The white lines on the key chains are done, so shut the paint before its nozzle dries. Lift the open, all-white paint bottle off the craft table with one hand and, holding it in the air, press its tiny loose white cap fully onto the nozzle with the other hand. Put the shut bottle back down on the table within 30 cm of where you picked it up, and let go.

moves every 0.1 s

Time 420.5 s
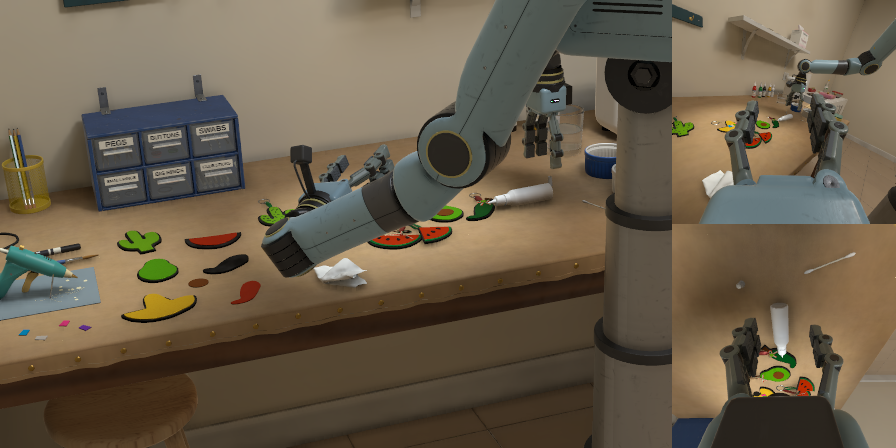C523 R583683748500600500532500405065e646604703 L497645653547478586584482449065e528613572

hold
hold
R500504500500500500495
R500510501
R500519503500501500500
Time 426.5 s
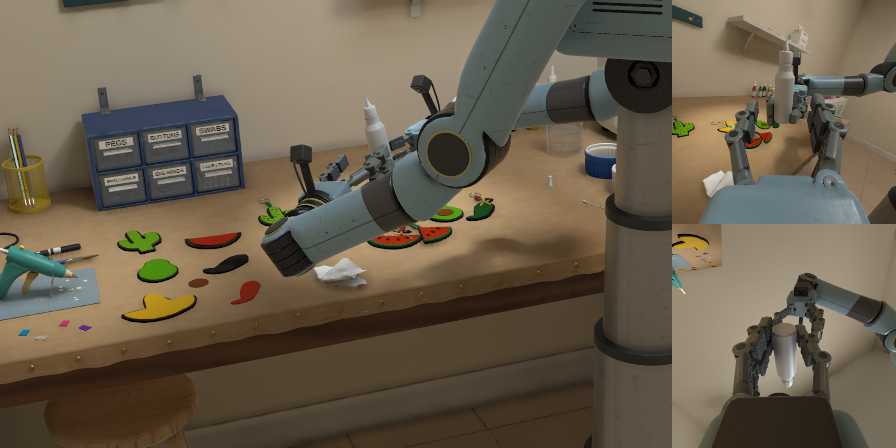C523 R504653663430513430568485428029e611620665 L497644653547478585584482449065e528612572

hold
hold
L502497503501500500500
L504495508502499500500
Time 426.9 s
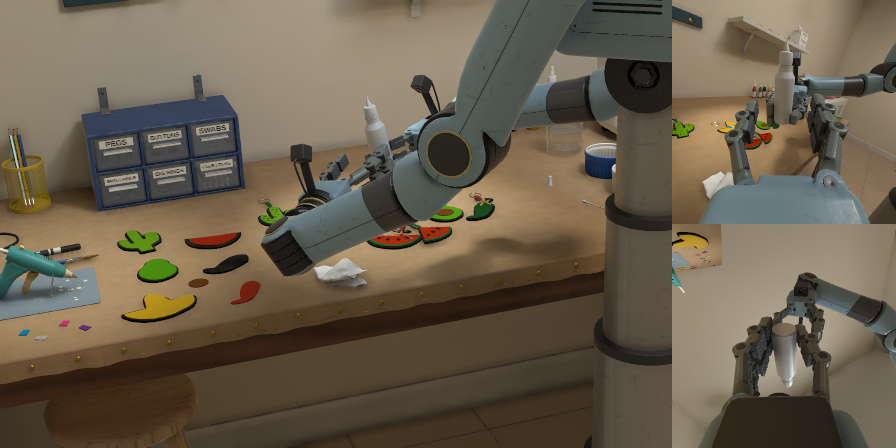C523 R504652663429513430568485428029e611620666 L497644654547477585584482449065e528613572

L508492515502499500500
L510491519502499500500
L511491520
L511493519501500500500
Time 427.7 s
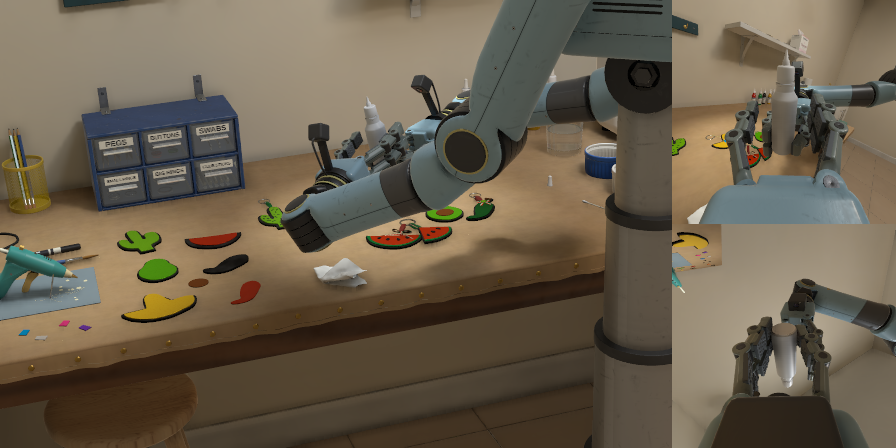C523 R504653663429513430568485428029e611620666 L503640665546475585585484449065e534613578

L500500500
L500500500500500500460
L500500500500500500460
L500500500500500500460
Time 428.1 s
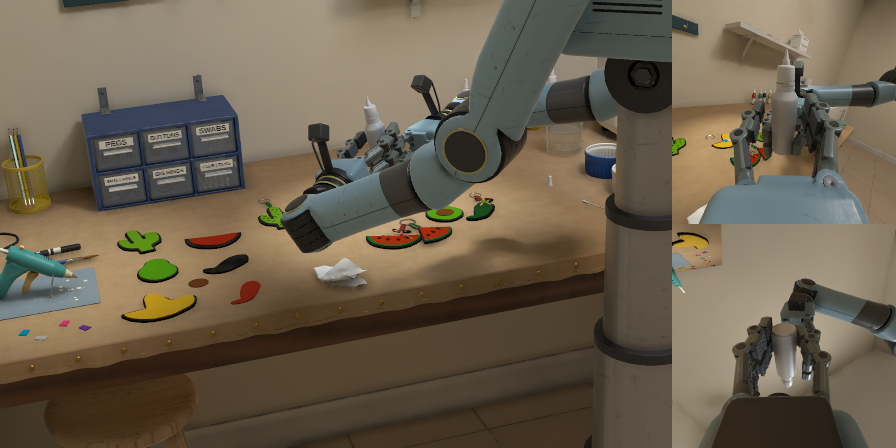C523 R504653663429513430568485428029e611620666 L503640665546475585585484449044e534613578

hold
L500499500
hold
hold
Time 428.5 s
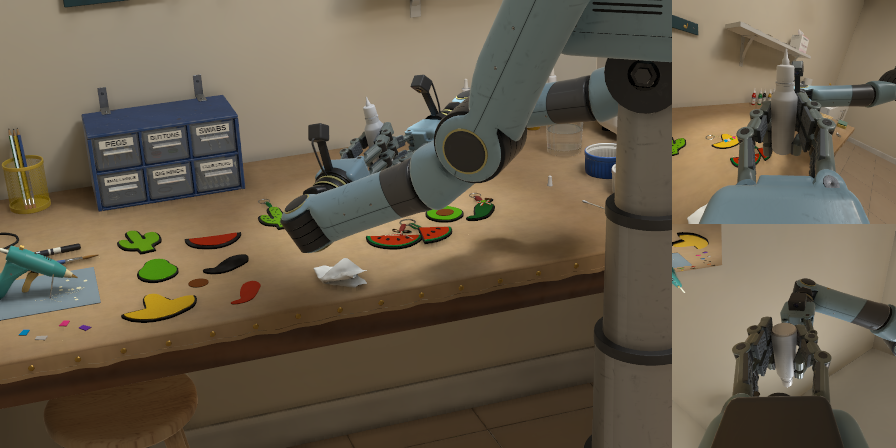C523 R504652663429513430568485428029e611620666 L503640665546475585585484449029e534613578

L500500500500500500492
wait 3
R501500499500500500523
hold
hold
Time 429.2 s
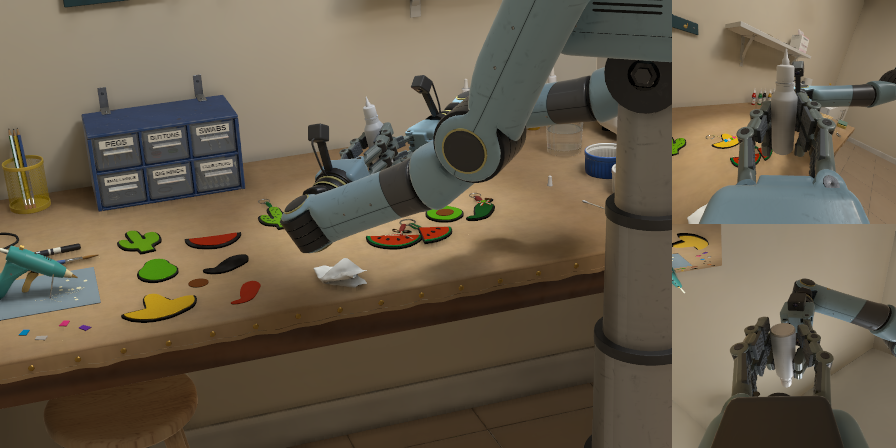C523 R504653663429513430568485428042e611620665 L503640665546475585585484449029e533613578

R500499500 L501499500
hold
hold
R503499503
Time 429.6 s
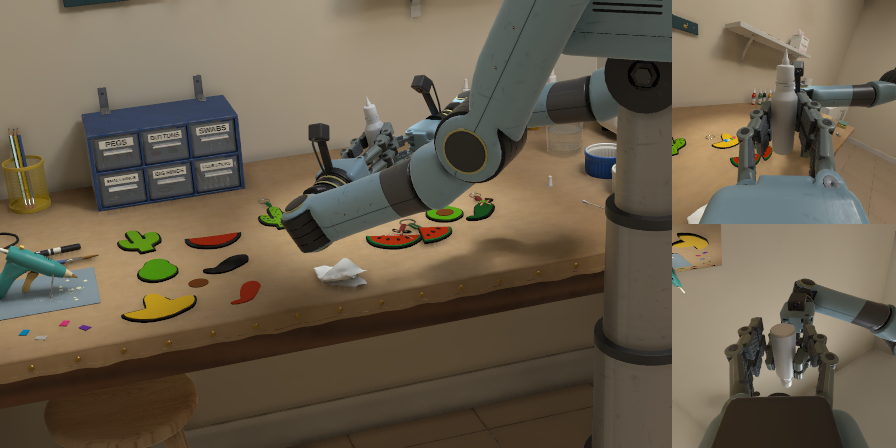C523 R504653663429513430568485428052e611620665 L503640665546475585585484449029e534613578

R508498508
R517499517502499499500
R527502526504498499500
R533508534509497497500
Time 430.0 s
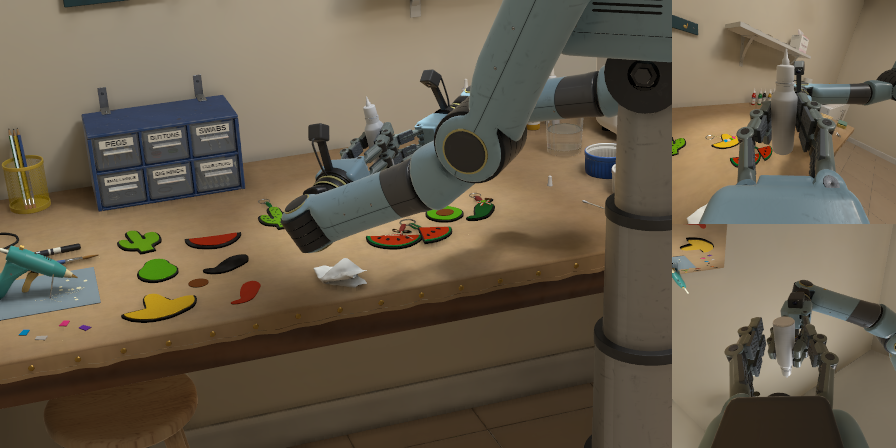C523 R510653669430516430569486429052e616620670 L503640665546475585585484449029e534613578

R535516539514495495500
R535521541517494493500 L500500500
R534524542518494492500 L500501500499500501500
R534524542519494491500 L500505502496502503500
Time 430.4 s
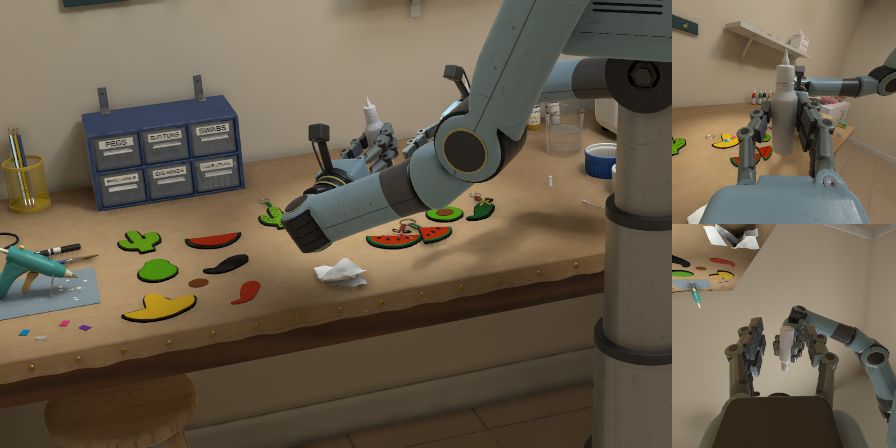C523 R522659684436533430572494431052e624618683 L503640665546475585585484449029e534613578

R534523543519494490500 L500511504492504506500
R535521545519494490500 L500519507487506510500
R535520546519494490500 L500527508482508514500
R535518546518494490500 L500530508479509516500
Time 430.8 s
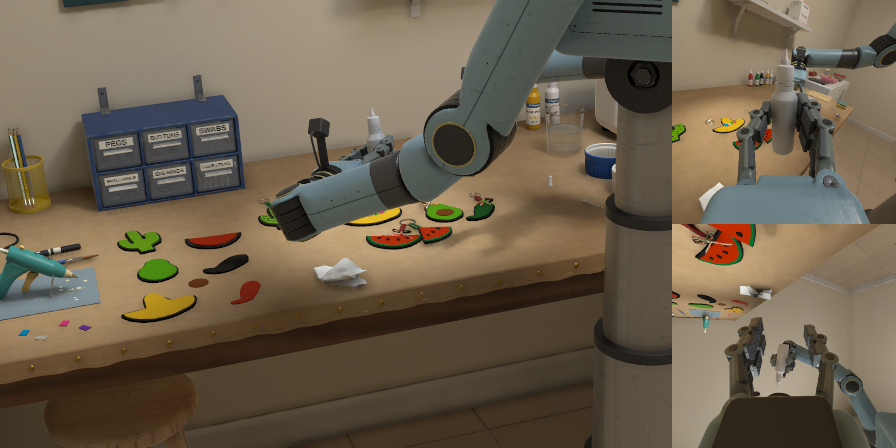C523 R538669704449561439578502437052e630613693 L503647667554495584583486446029e530611581

R535517546518495490500 L499531507478509516500
R535516547518496489500 L498531504479509516500
R536515547518496489500 L497530502479509516500
R535514547517496489500 L498525500482507514500
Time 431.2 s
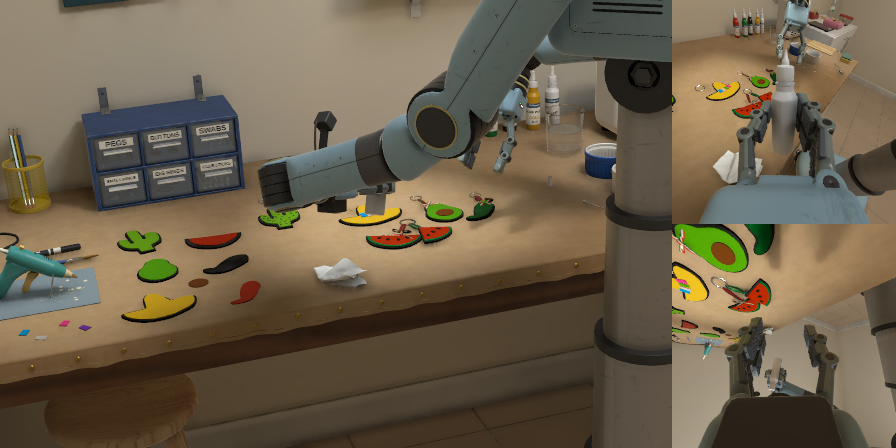C523 R552675723462580453582505443052e634609701 L502660669562531572578486439029e526607586

R536513547517496489500 L498518500487505510500
R537512547517496489478 L499510500492503506500
R537511547518496489500
R537510547518496489500
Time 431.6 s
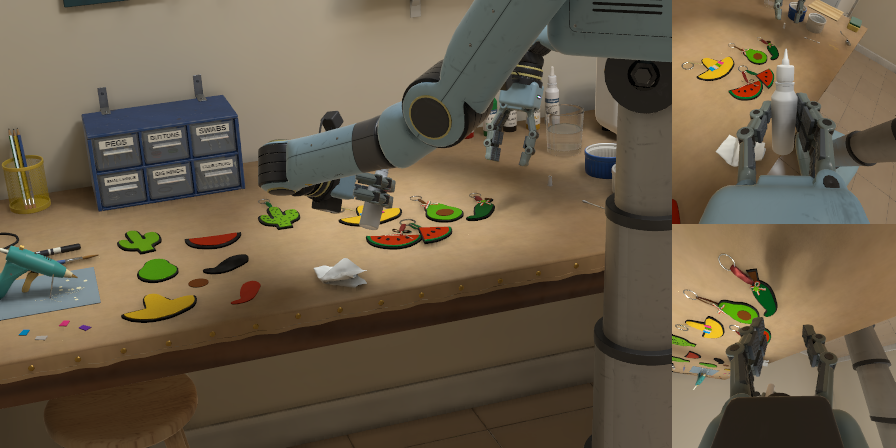C523 R564679740475592469586506449049e637605707 L502665670561546564577485437029e525605589

R539510547518496488500
R540510545517496488500
R539510543517495488500 L500500499
R533508536514496489500
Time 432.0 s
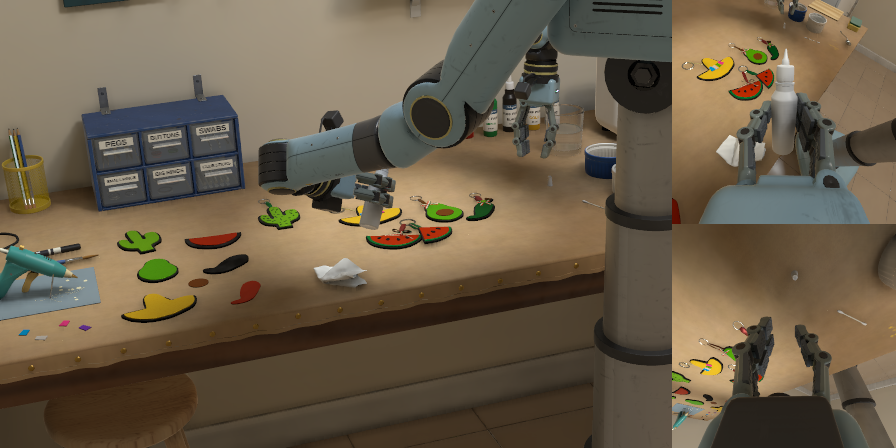C523 R580683758491599491589503455030e639602710 L502665670561546564577485438029e525605589

R525506526511497492500
R515503515507498495500
R507502506
hold
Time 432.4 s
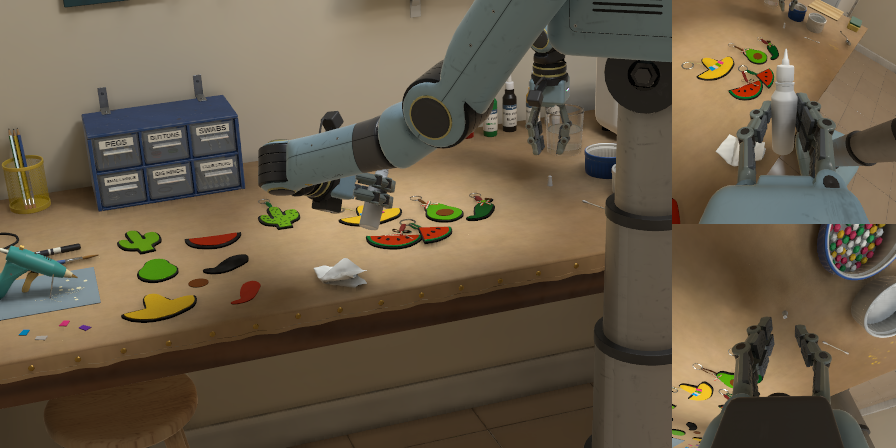C523 R589685768502600504591500459030e639601711 L502665669561546564577485438029e525605589

hold
hold
hold
hold
R500504499500500500497
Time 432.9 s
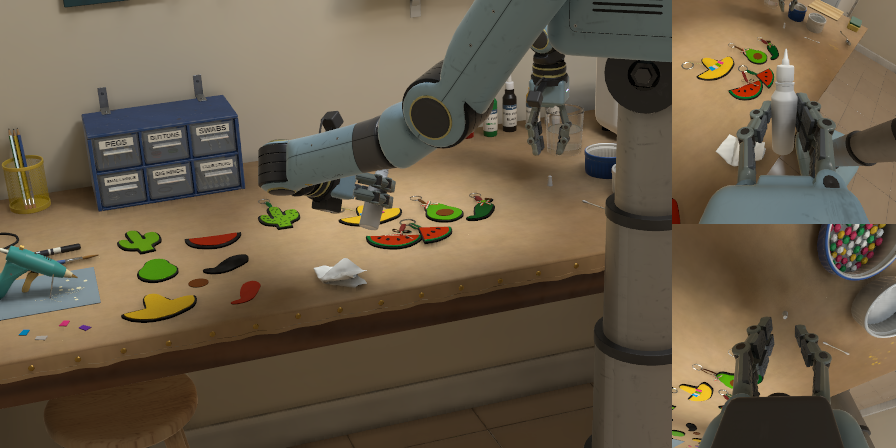C523 R589685768502600504591500459030e639601711 L502665669561546564577485438029e525605589

R501508500
R501515500
R502520500
R502523499
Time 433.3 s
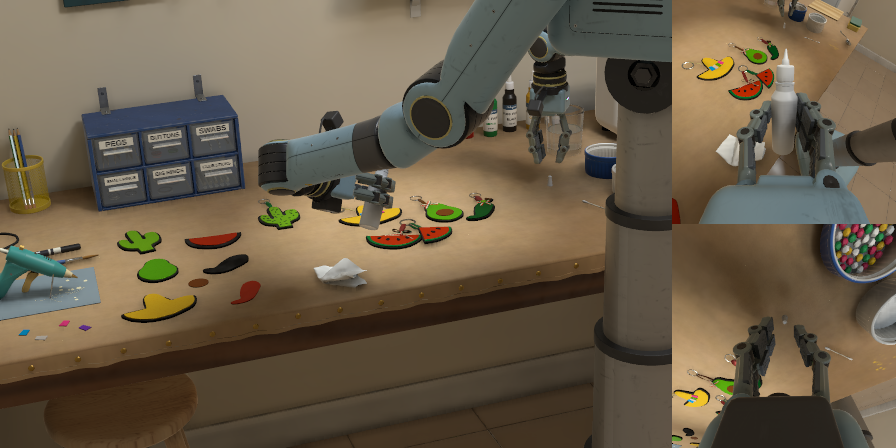C523 R589690768502600504591500459027e636603710 L502665669561546564577485438029e525605589

R502521500
R501517501
R500514500
R500510500
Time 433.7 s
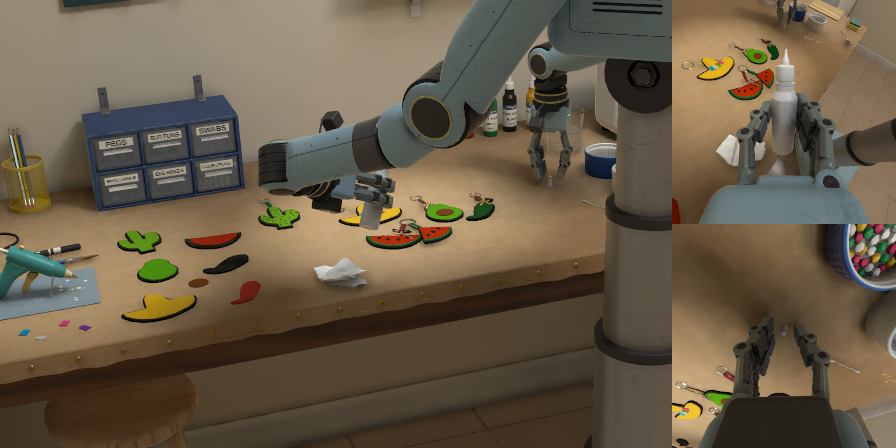C523 R589698768502600503591500459027e630605709 L502665669561546564577485438029e525605589

R500506499
R500503500
hold
hold
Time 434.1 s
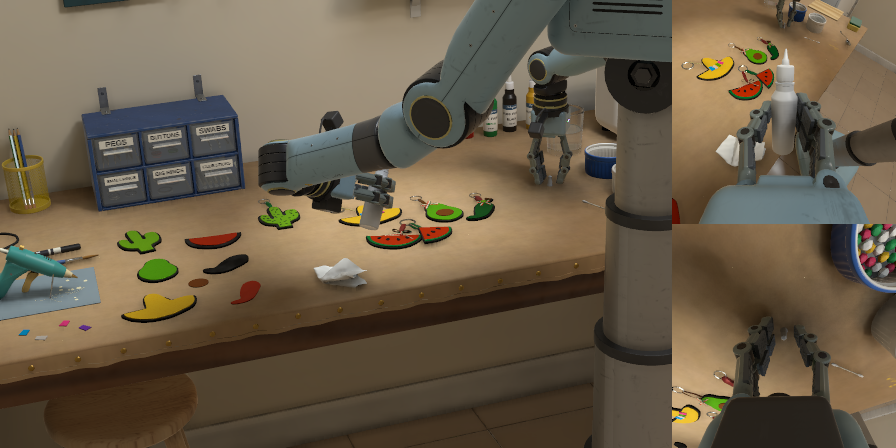C523 R589701768502600503591500459027e629605709 L502665669561546564577485438029e525605589

R500499500500500500473
hold
hold
hold
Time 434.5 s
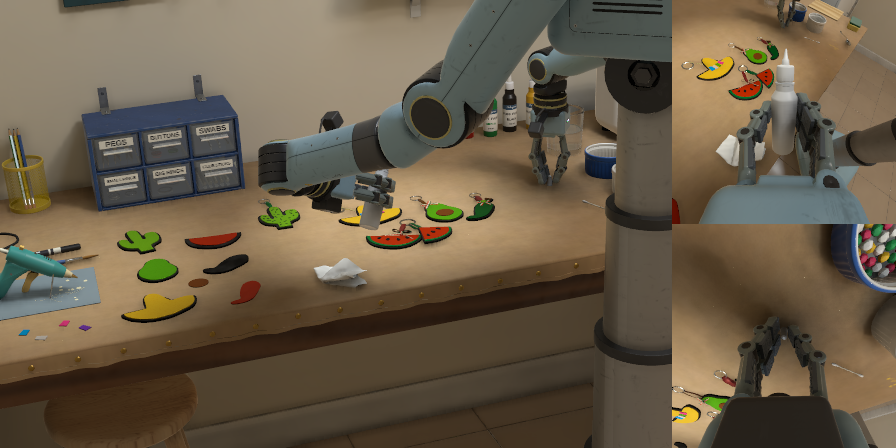C523 R589700768502600503591500459011e629605709 L502665669561546564577485438029e525605589

hold
hold
hold
hold
R501492499
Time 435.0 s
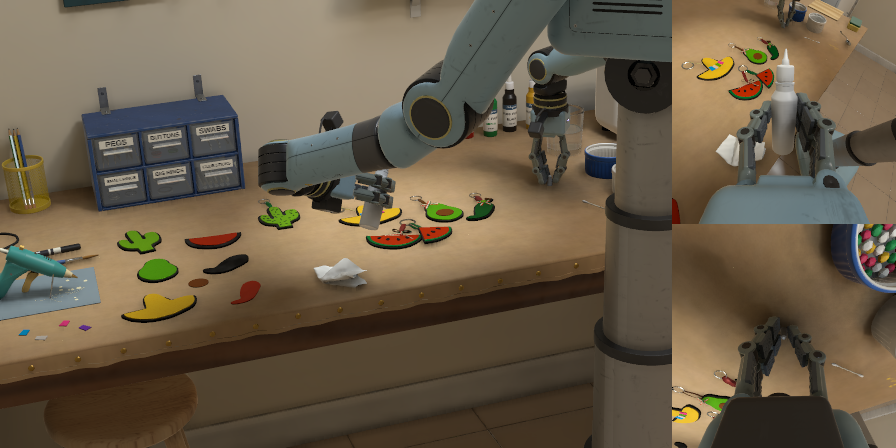C523 R589700768502600503591500459010e629605709 L502665669561546564577485438029e525605589

R500483498
R494472495499498501500
R486467489497496501500
R474468480495493502500
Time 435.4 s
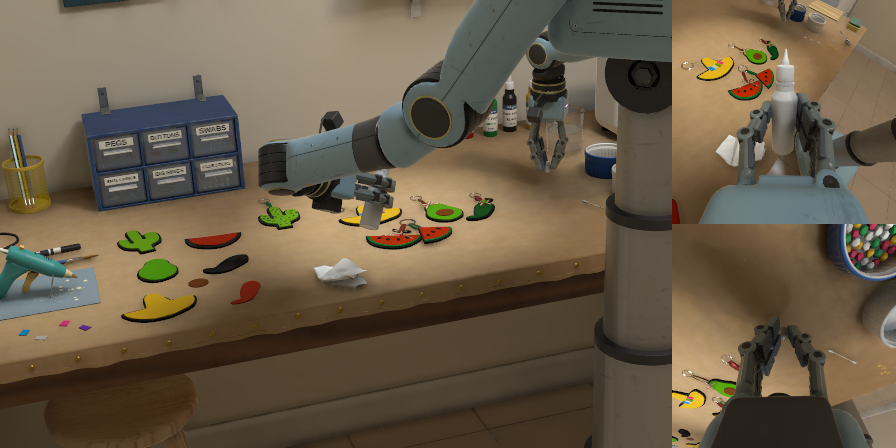C523 R587691766501600503592500461010e636604709 L502665669561546564577485437029e525605589

R464474471493491504500
R459479465492489505500
R457480462492488505500
R457480460491488506500
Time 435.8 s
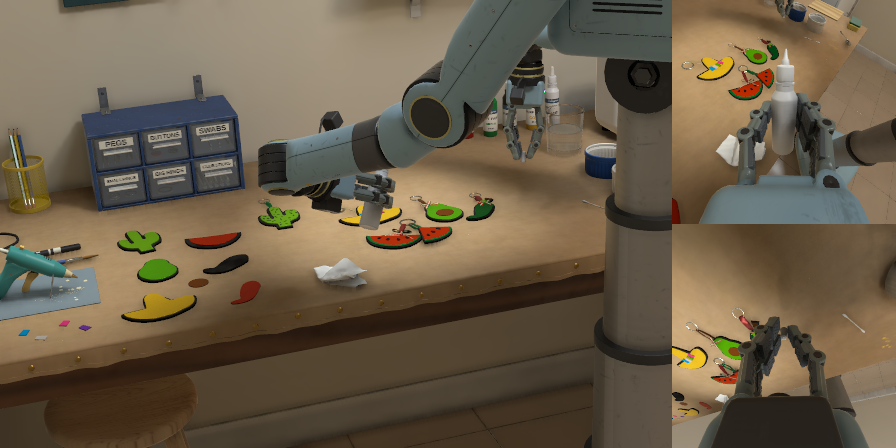C523 R572682754496600494597503474010e634606707 L502665669561546564577485438029e525605589

R457479460491488507500
R458479460492488507500
R459479459492488507500
R460478458492489507500
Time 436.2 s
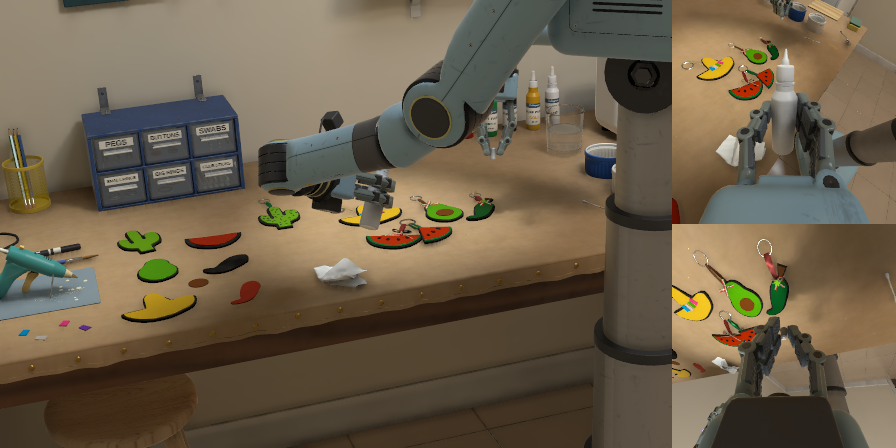C523 R556674738489598482599509489010e627609702 L502665669561546564577485438029e525605589

R461476459492489508500
R462476459493489509500
R462476459493489509500
R462475458493490509500
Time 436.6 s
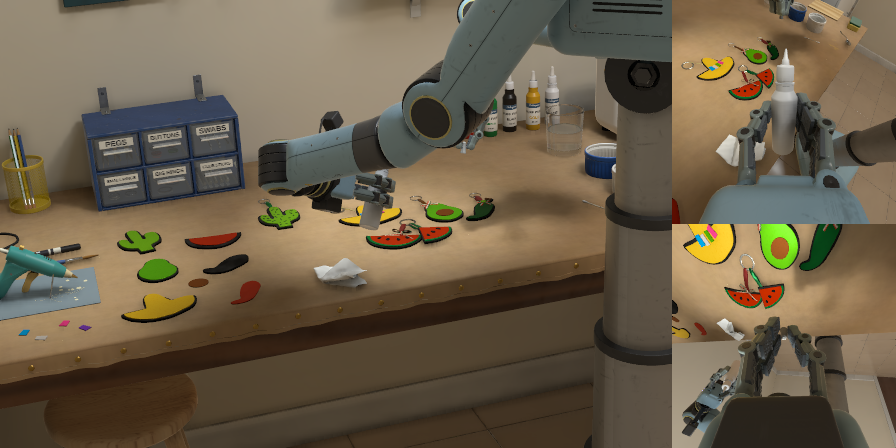C523 R540664722482594471598520503010e619613696 L502665669561546564577485438029e525605589

R463474458493490509500
R464473459493490510500
R465473459493490510500
R465472460493490511500
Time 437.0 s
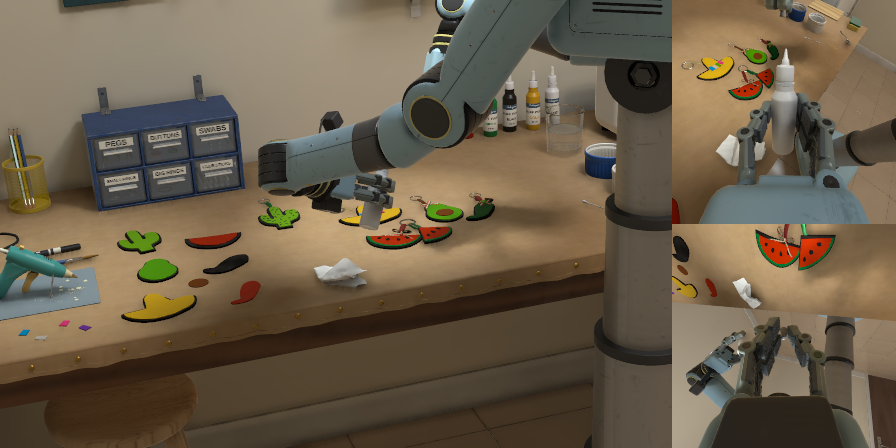C523 R526654705475588460593533514010e609615688 L502665669561546564577485438029e525605589

R466472460493491511500
R469475462493492510500
R473481466495494508500
R480493473496496506500
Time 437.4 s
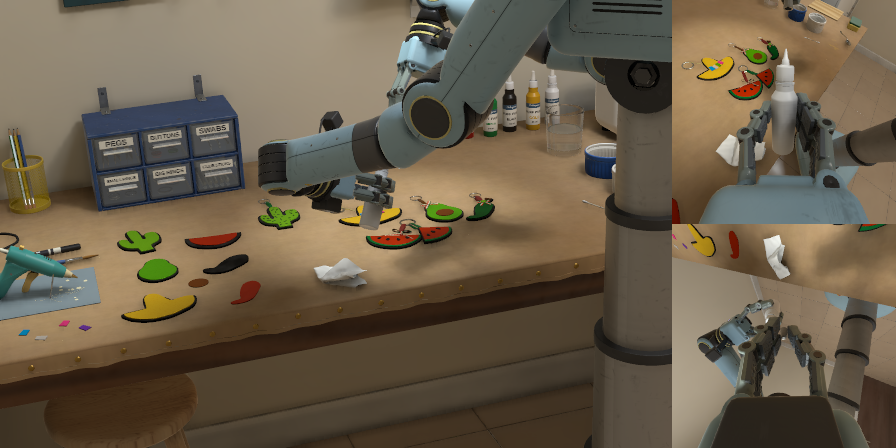C523 R513644690469580449586546521010e599616680 L502665669561546564577485438029e525605589

R486504480
R493509487499499501500
R496508492
hold
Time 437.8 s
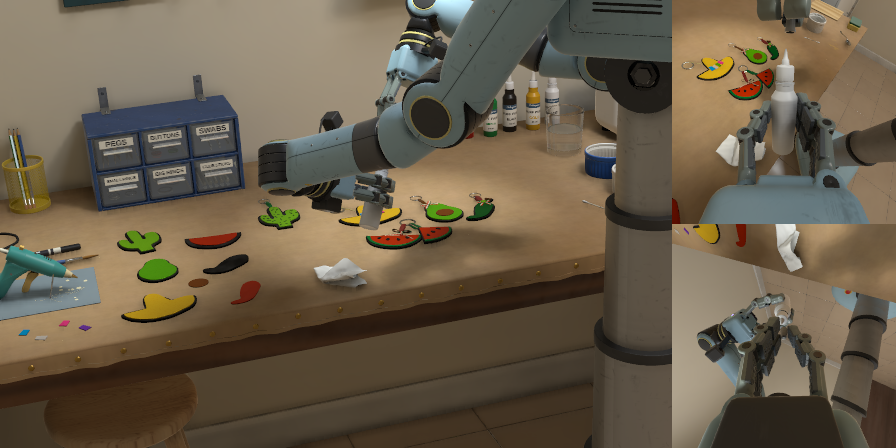C523 R509646683468579447584549522010e596616675 L502665669561546564577485438029e525605589

hold
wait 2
R500500500
hold
R499501499
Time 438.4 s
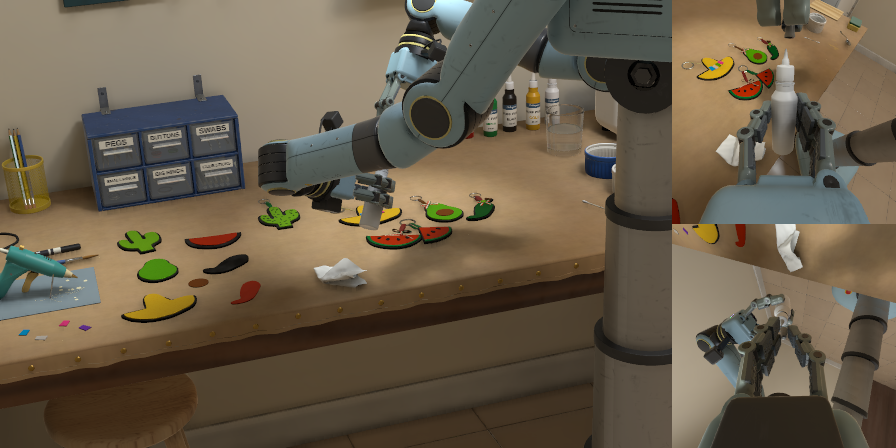C523 R509647683468579447584549522010e596616675 L502665669561546564577485438029e525605589

R498501499
R497502498499499499500
R496503498
R497504497499499499500
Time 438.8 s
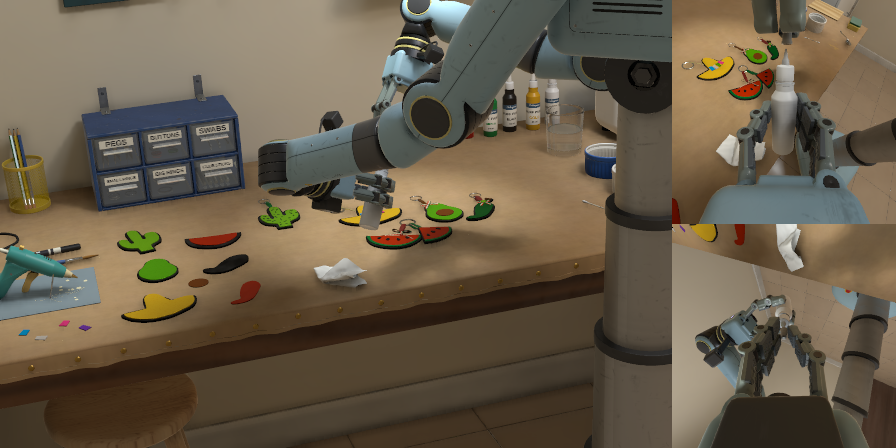C523 R508648682469578446585548522010e595616675 L502665669561546564577485438029e525605589

R498504497
R499504497
R498504497
R498504496
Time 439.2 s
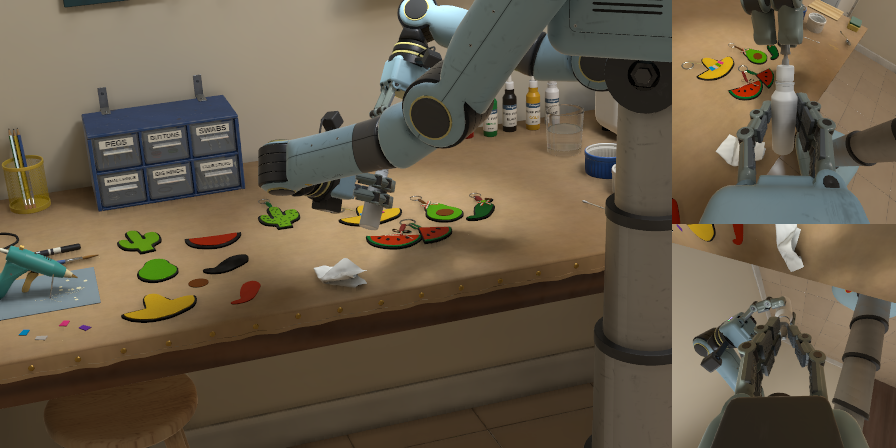C523 R507650681470578446585548522010e594616674 L502665669561546564577485438029e525605589

R498504496
R499504496
R500504497
R499504497
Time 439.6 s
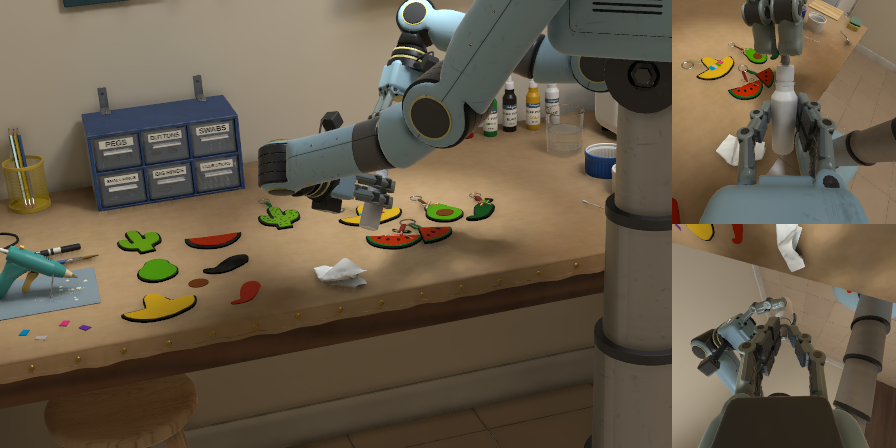C523 R506651680470578446585548522010e593616672 L502665669561546564577485438029e525605589

R499505497
R498505496
R498506496
R498506495
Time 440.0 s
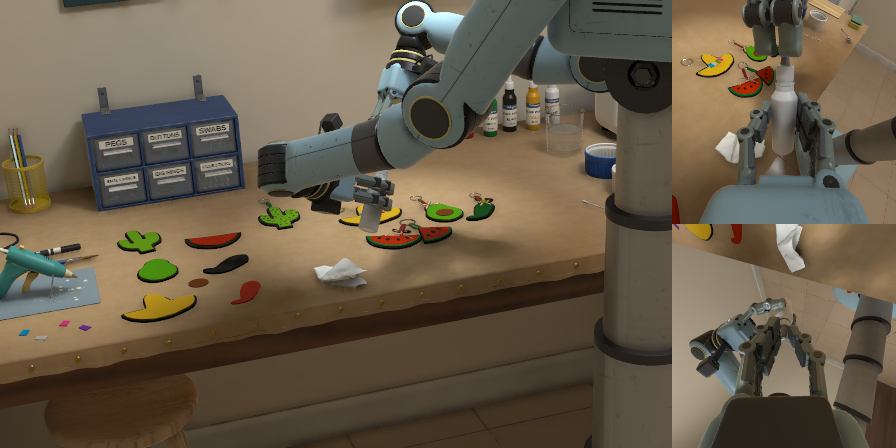C523 R506652679470578446585548523010e593616672 L501666669561547564577485438029e525605589

R499506495 L502496503
hold
R499505496
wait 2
R500500499
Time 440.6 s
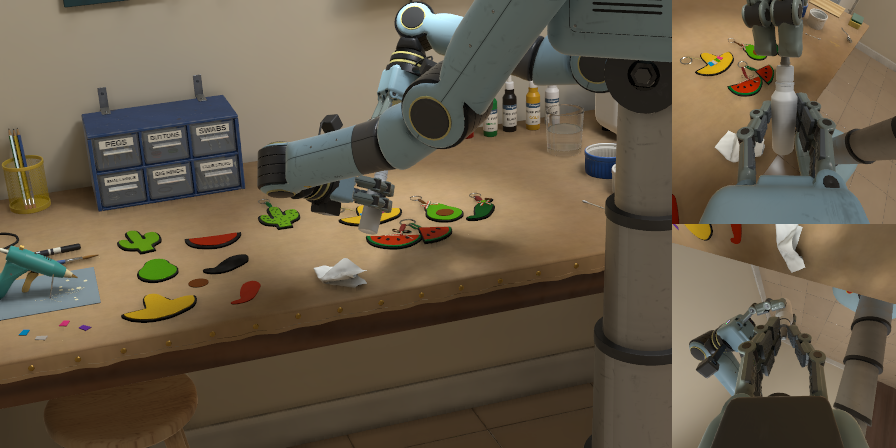C523 R506653679470578446585548523010e593616671 L501666668561548564577484438029e525605589

R502497501500500500526
R502497501
hold
R500499500
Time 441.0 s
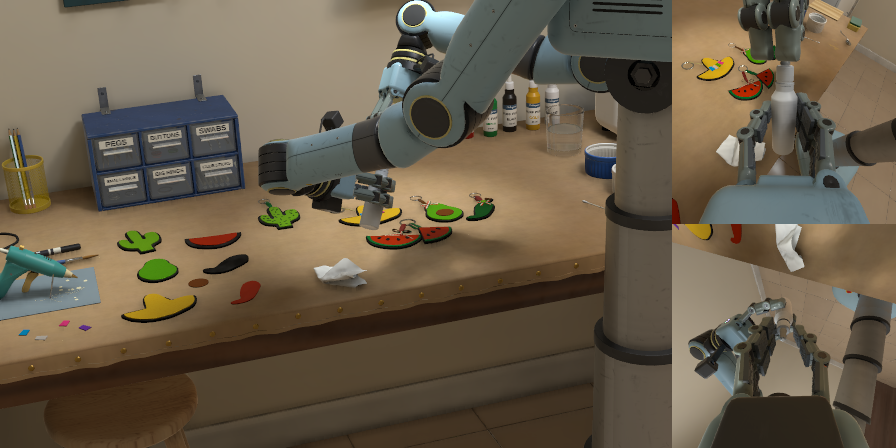C523 R506652680470578446585548523026e593616672 L502665670561546564577485438029e525605589

hold
hold
R500500500
R499503497
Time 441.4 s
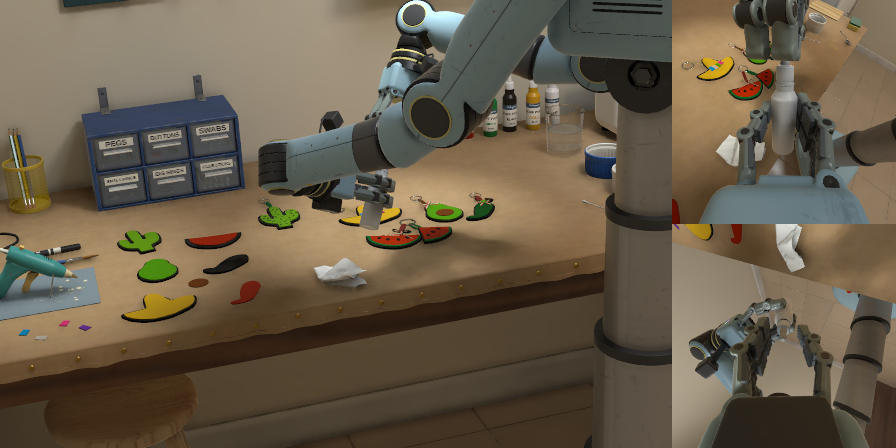C523 R506652680470578446585548523036e593616672 L502665670561546564577485438029e525605589

R497507495
R497509493
R497508494
R499505496
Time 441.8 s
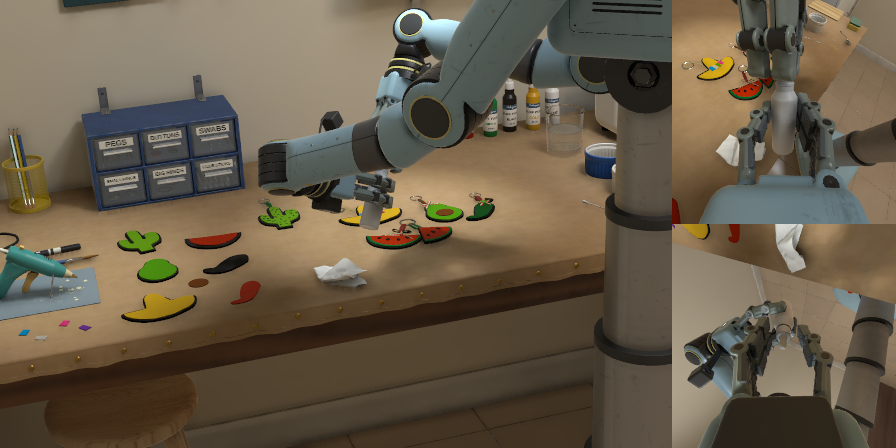C523 R505655677470578445585548523036e592616670 L502665670561546564577485438029e525605589

hold
hold
R500499500500500500464
hold
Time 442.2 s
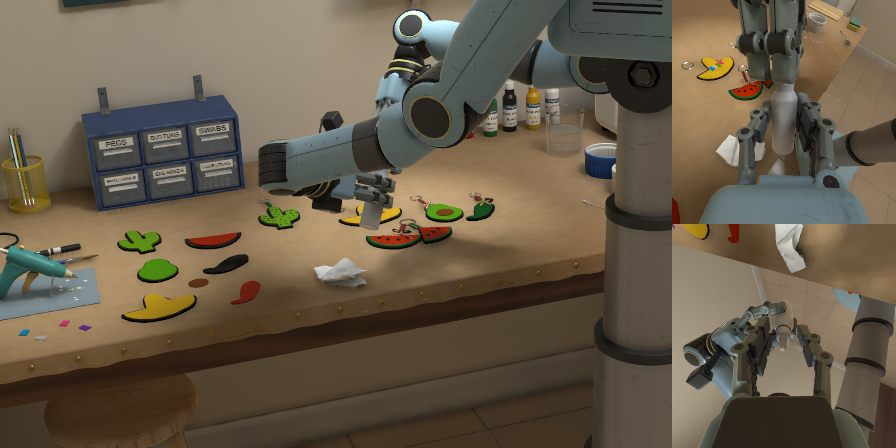C523 R505656677470578446585548523036e592616670 L502665670561546564577485438029e525605589

hold
hold
hold
hold
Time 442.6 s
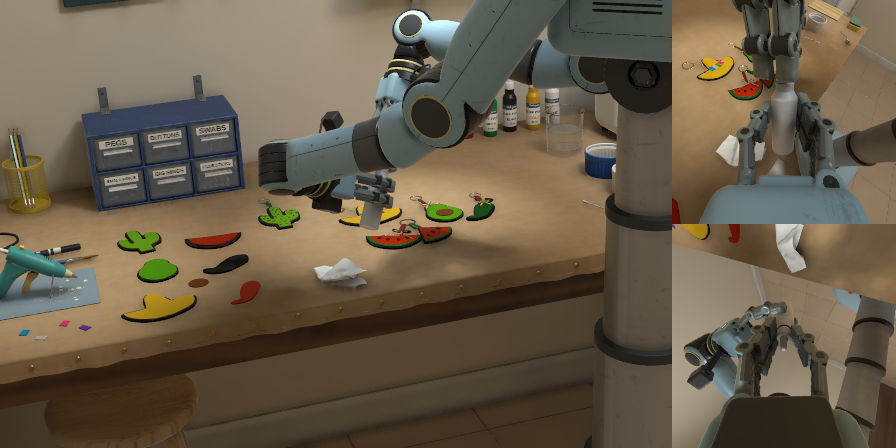C523 R505655677470578446585548523019e592616670 L502665670561546564577485438029e525605589

hold
hold
L500499500500500500531
hold
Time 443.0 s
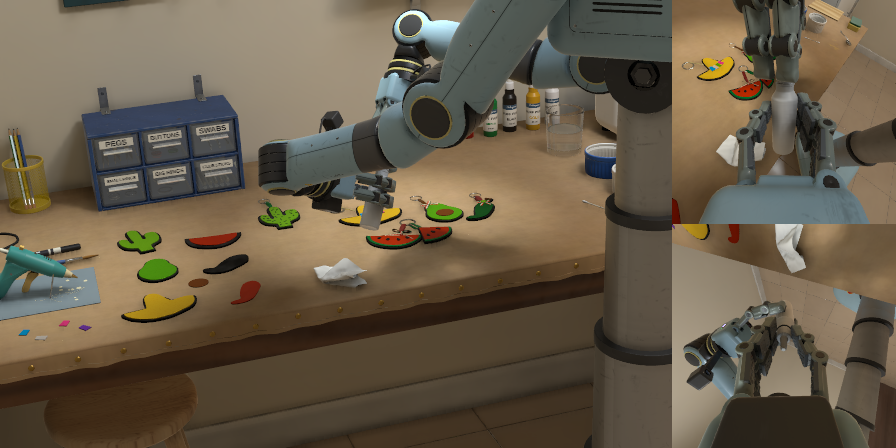C523 R505656677470578446585548523019e592616670 L502665670561546564577485438036e525605589

hold
hold
hold
hold
L499499498
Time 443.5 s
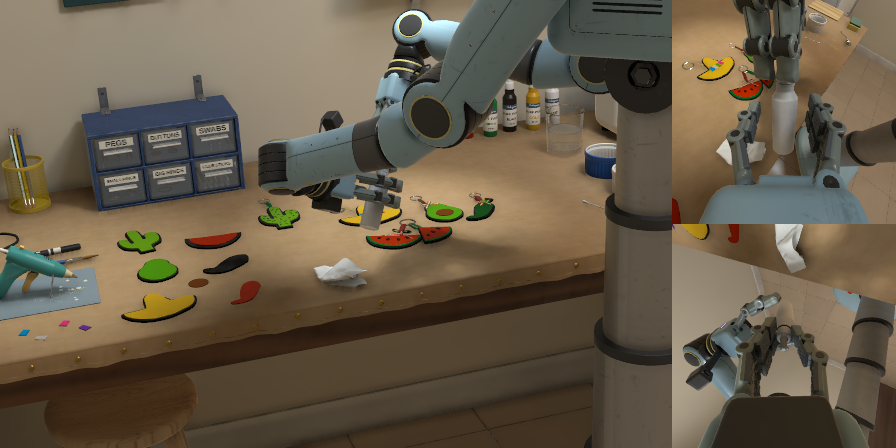C523 R505656677470578446585548523019e592616670 L502665670561546564577485438060e525605589

L496497495
L491493490
L486489485
R502497502 L482486481
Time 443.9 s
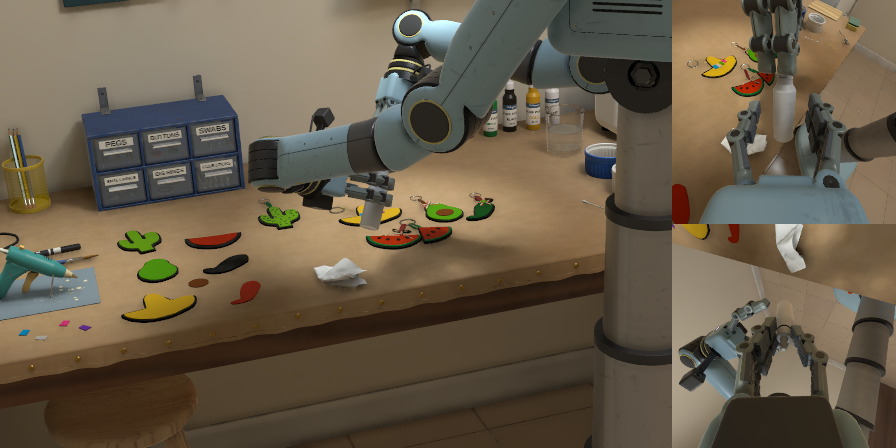C523 R505656677470578446585548523019e592616670 L498662666561546564577485438060e524606587

R505493506 L480485479
R514492512503501499500 L483487482
R526495518506501497500 L488490487
R539502521510501495500 L494494493
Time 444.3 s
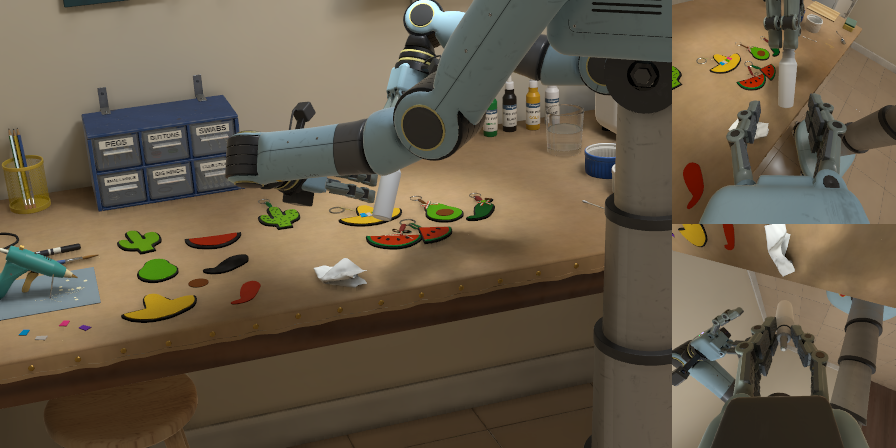C523 R512653683471582451586545524019e596617672 L491657659561546564577485438060e522606582

R548510523513501493500
R553515522515501492500 L500499500
R555516521515501491500
R556515520515501491500
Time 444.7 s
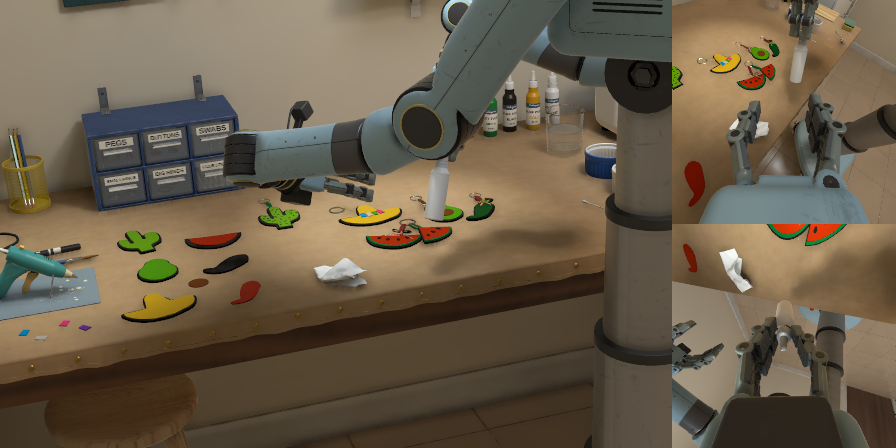C523 R530658691478592466590532529019e612620672 L491657658561546564577485437060e521606582

R557514520515501491500
R557513519516501491500
R557512519516501490500
R554512517515500491500
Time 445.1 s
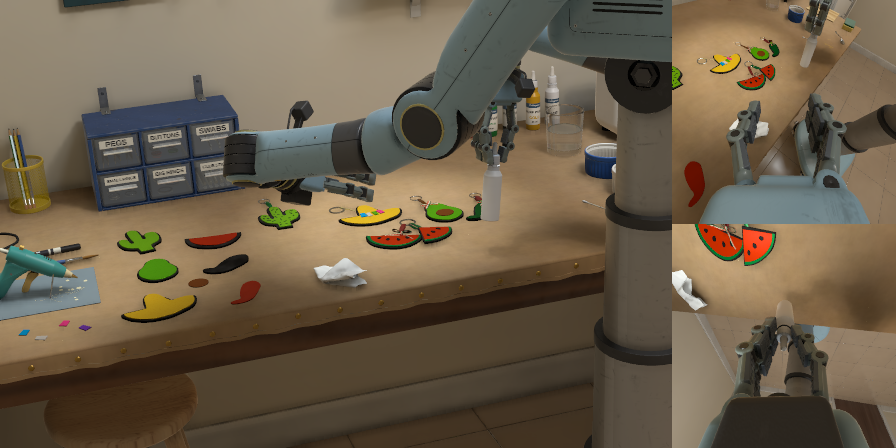C523 R555664700490599490594513533019e629620671 L491657658561546564577485437060e521606582

R548513516513500492500
R536516511510500494500
R521520507506500496500
R509521503
